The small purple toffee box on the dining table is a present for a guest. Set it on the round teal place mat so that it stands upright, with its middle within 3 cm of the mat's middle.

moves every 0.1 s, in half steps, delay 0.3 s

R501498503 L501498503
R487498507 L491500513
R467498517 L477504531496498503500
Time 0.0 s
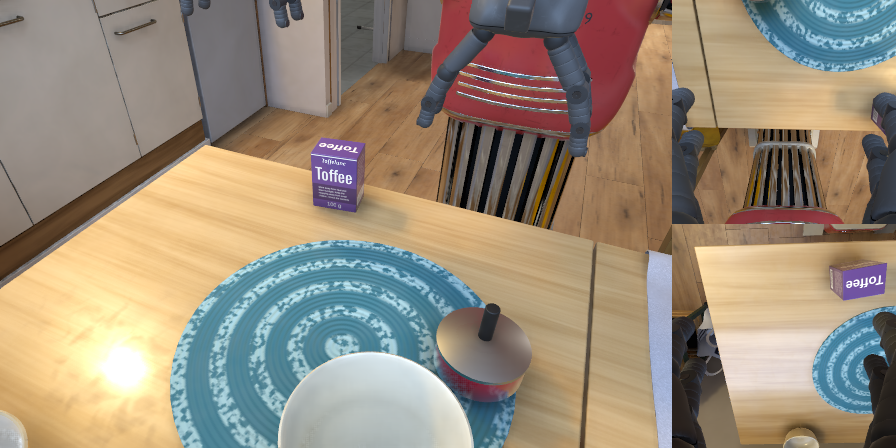C538 R467537415500600500590500457126t518426647i518574647m482574647r482426647e467469497 L540552361500600500410500543126t518574647i518426647m482426647r482574647e620507345

R450498528 L460508551494496503500
R441496532 L448510570492494503500
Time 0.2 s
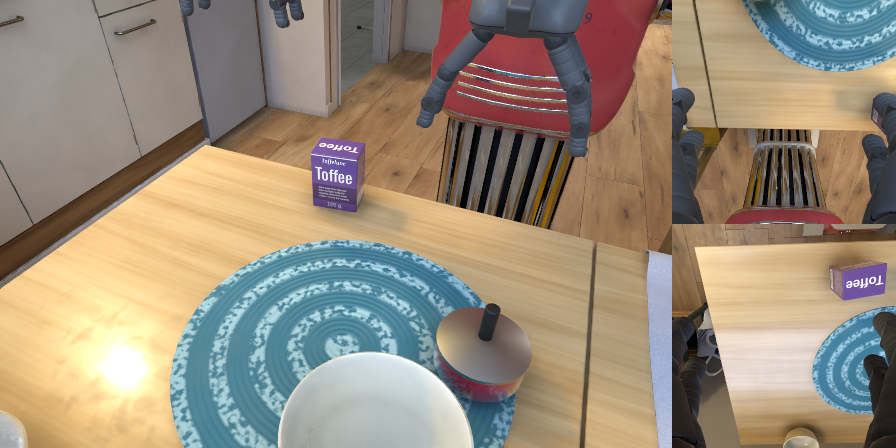C538 R466537415500600500590500457126t518426647i518574647m482574647r482426647e467470497 L540553362500600500410500543126t518574647i518426647m482426647r482574647e619507345

R441496531 L442512578492494503500
R446498526 L441512580491494504500
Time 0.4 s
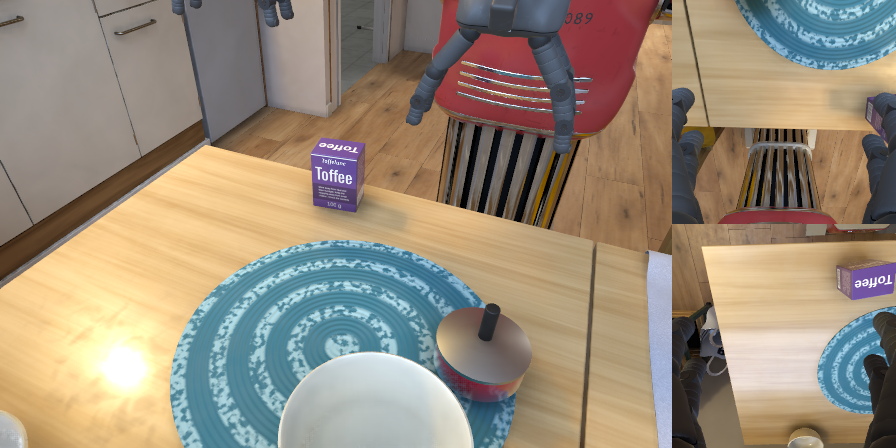C538 R461537418500600500590500457126t518426647i518574647m482574647r482426647e465472500 L536554367499600498409500542126t518574647i518426647m482426647r482574647e614507346

R464498517 L441514580493494505500
R486498509 L442514578493494505500
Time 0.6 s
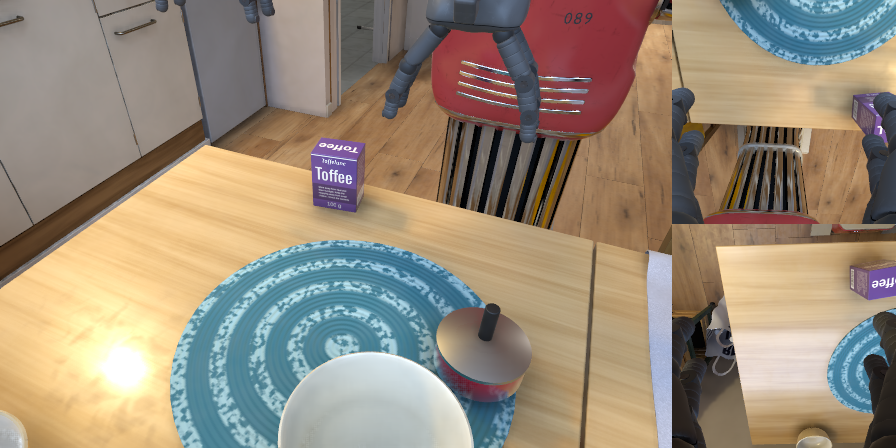C538 R456537421501600500590499457126t518426647i518574647m482574647r482426647e464474502 L531555373499600495408501540126t518574647i518426647m482426647r482574647e610506347

L443514576491494504500
R502496501 L439516579491494504500
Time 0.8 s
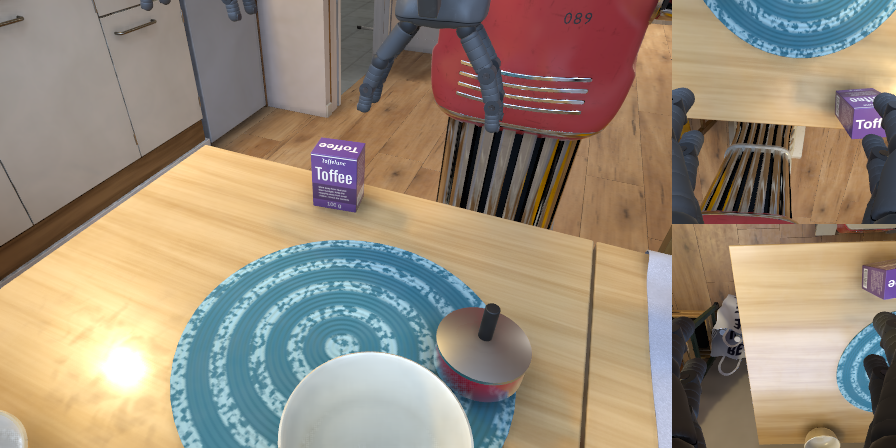C538 R449537423501600500590499457126t518426647i518574647m482574647r482426647e463477505 L522557384497600491407500538126t518574647i518426647m482426647r482574647e598504353

L440524577494494503500
L445532573494494503500
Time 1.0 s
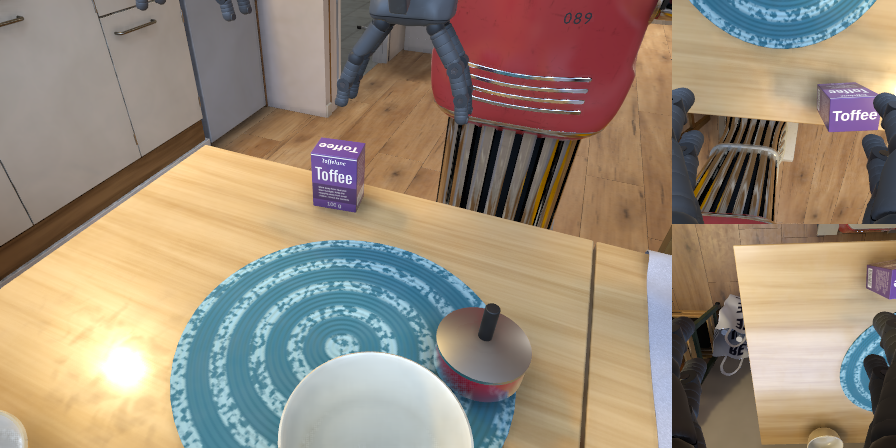C538 R449537424500600500590500457126t518426647i518574647m482574647r482426647e463477505 L517559390496599489407500536126t518574647i518426647m482426647r482574647e594504356

L458538559494496503500
L474542538494496503500
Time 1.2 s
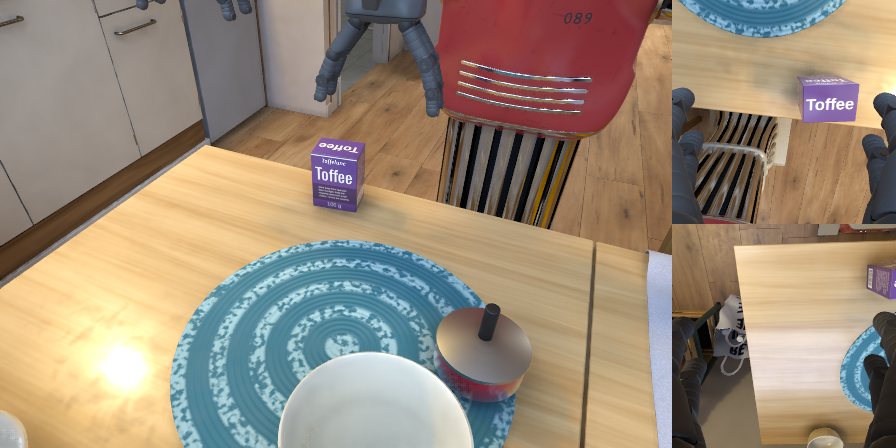C538 R449537424500600500590500457126t518426647i518574647m482574647r482426647e463477505 L509562401495599485406500533126t518574647i518426647m482426647r482574647e581503365

L490532515496498503500
L497512505
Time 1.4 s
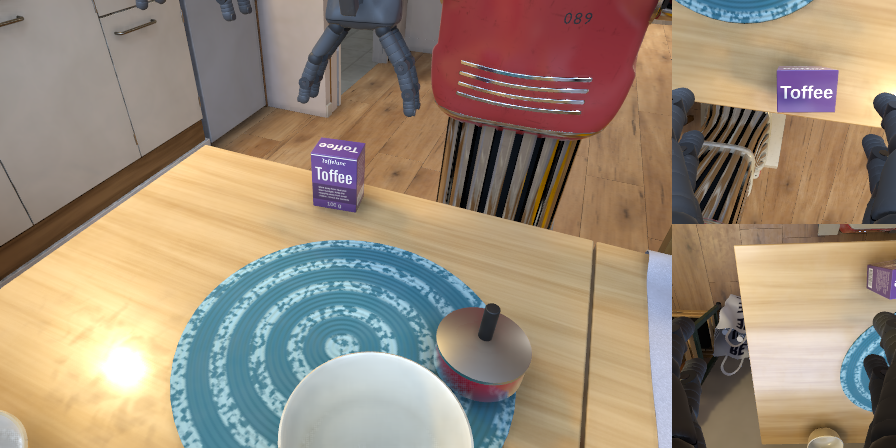C538 R449537424500600500590500457126t518426647i518574647m482574647r482426647e463477505 L505565406495598483405500532126t518574647i518426647m482426647r482574647e577504368

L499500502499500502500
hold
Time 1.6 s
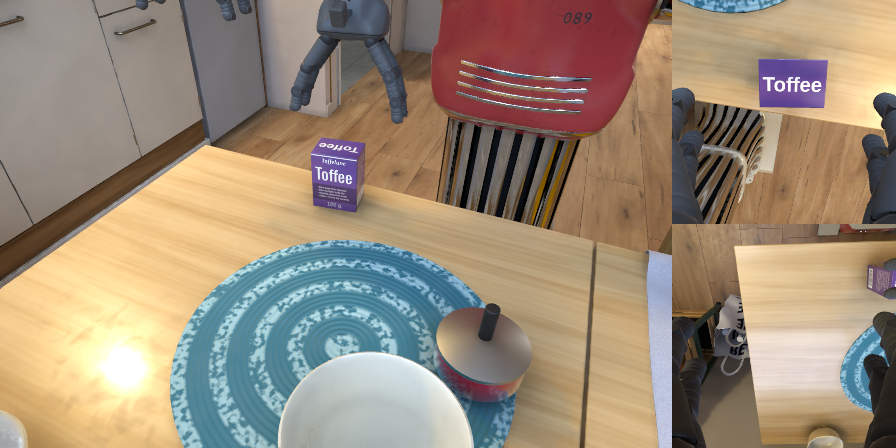C538 R449537424500600500590500457126t518426647i518574647m482574647r482426647e463477505 L502571409494598480405500530126t518574647i518426647m482426647r482574647e572506373

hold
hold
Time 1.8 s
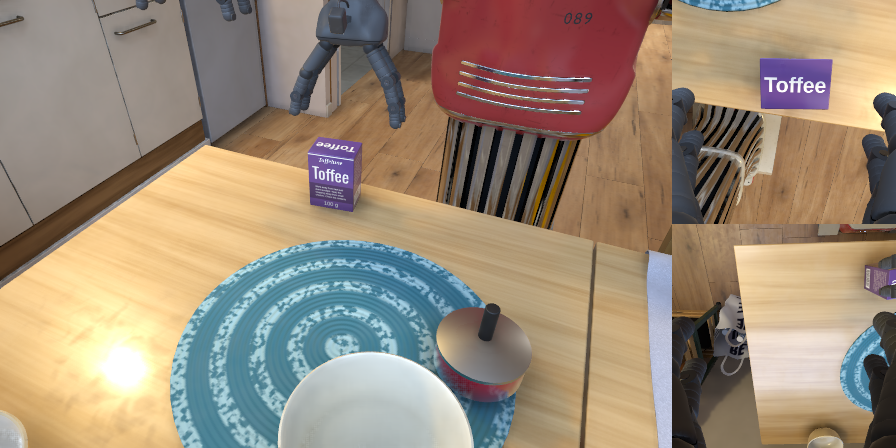C538 R449537424500600500590500457126t518426647i518574647m482574647r482426647e463477505 L502571409494598480405500530126t518574647i518426647m482426647r482574647e572506373

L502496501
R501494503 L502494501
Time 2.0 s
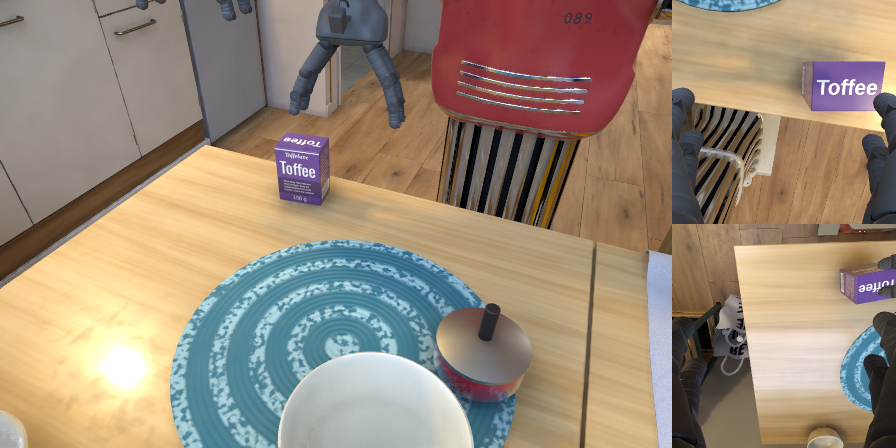C538 R449537424500600500590500457126t518426647i518574647m482574647r482426647e463477505 L502571409493598480405500530126t518574647i518426647m482426647r482574647e572506373

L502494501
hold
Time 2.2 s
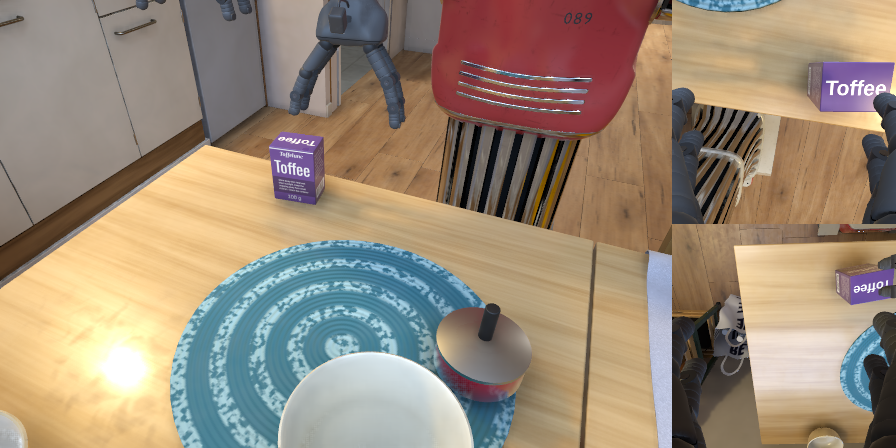C538 R449537424500600500590500457126t518426647i518574647m482574647r482426647e463477505 L502571409493598480405500530126t518574647i518426647m482426647r482574647e572506373

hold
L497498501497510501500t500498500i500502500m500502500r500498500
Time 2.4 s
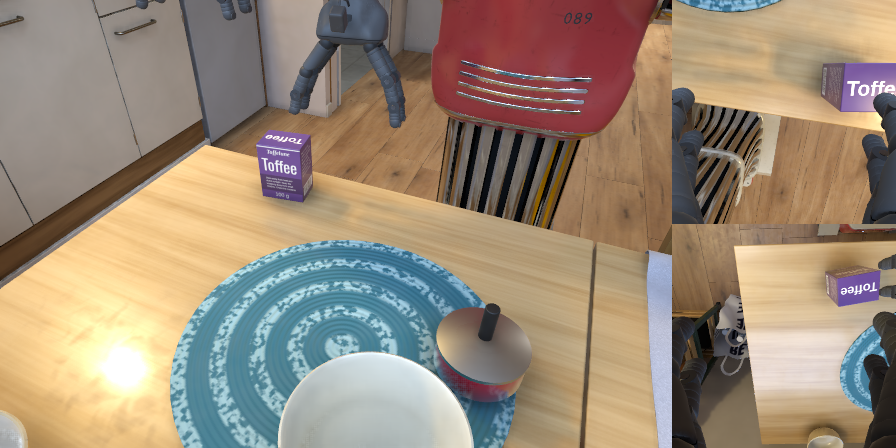C538 R449537424500600500590500457126t518426647i518574647m482574647r482426647e463477505 L502570409493598480405500530126t518574647i518426647m482426647r482574647e572506373

L495496502495520502500t500495500i500505500m500505500r500495500
L492496503492528503500t500495500i500505500m500505500r500495500
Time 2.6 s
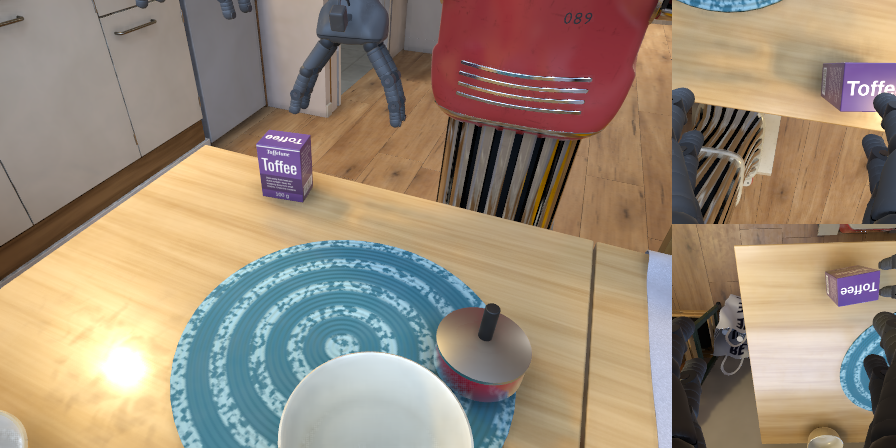C538 R449537424500600500590500457126t518426647i518574647m482574647r482426647e463477505 L502570409493598480405500530126t518574647i518426647m482426647r482574647e572506373

L490496502492532503500t500496500i500504500m500504500r500495500
L488496501493534505500t500497500i500503500m500503500r500497500
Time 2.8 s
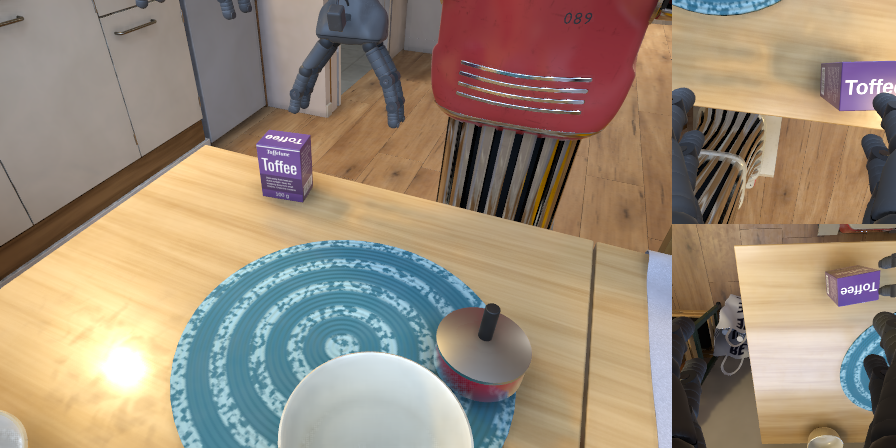C538 R449537424500600500590500457126t518426647i518574647m482574647r482426647e463477505 L502570409492598479406500535126t518573647i518427647m482427647r482573647e572506373

L487494500492536507500t500494502i500511503m500511503r500490503
L489494499492536507500t500501500i500501500m500501500r500499500
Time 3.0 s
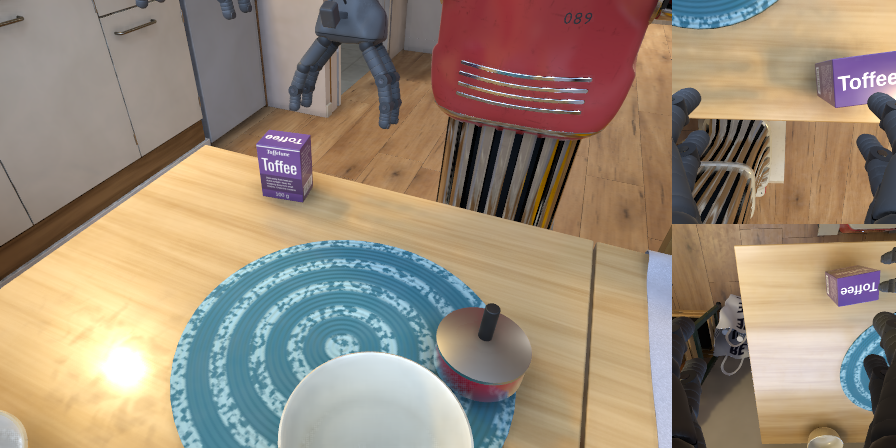C538 R449537424500600500590500457126t518426647i518574647m482574647r482426647e463477505 L500570409488597477412500548121t518569647i518432647m482432647r482568647e572506373

L488494501492536507500t500500501i500502500m500502500r500498500
L488496501493536505500t500490502i500516502m500516502r500484502
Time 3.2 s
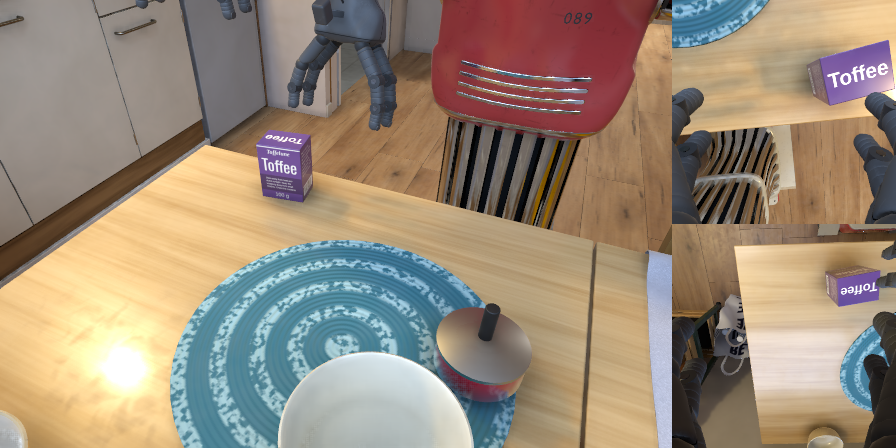C538 R449537424500600500590500457126t518426647i518574647m482574647r482426647e463477505 L499570409483596477418500557118t518567647i518433647m482433647r482567647e572506372

L488496501495536506500t500500499i500498499m500498499r500502499
L489496499495536509500t500501498
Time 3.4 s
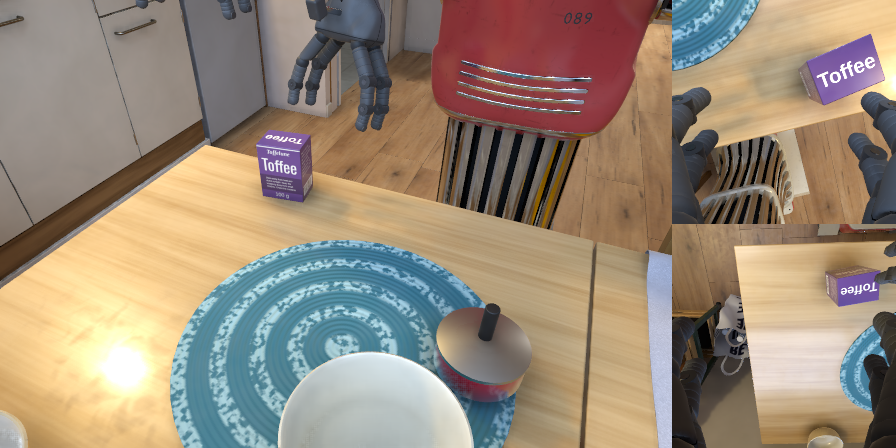C538 R449537424500600500590500457126t518426647i518574647m482574647r482426647e463477505 L498569409478595476427500568113t518566648i518437648m482437648r482563648e573505371

L489496499495536509500t500506498e518500482
L489496499495536509500
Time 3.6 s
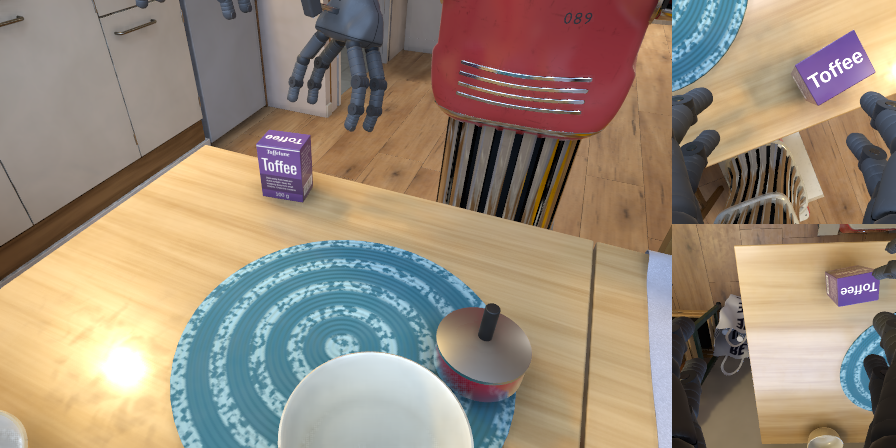C538 R449537424500600500590500457126t518426647i518574647m482574647r482426647e463477505 L495569409471593478439500580100t518560649i518444649m482444649r482556649e575506370

L489494499495536509500
L489494499495536509500
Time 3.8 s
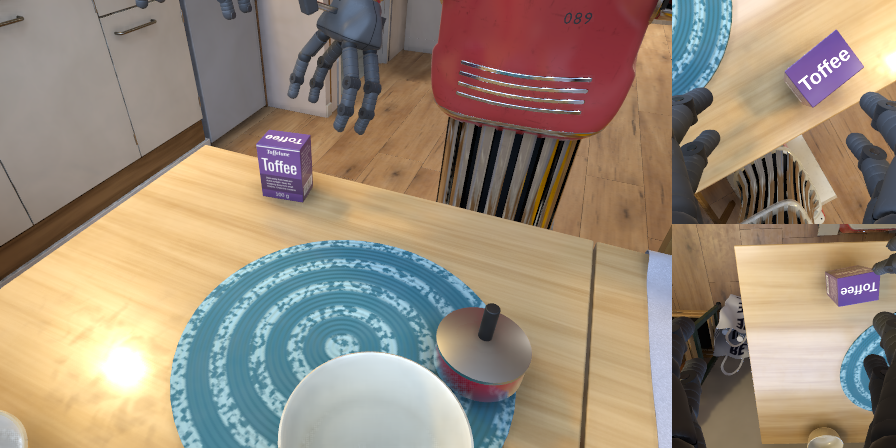C538 R449537424500600500590500457126t518426647i518574647m482574647r482426647e463477505 L494569409465592481451500587113t518565647i518436647m482436647r482564647e577506368

L489494499497534510500
L487496500499536511500
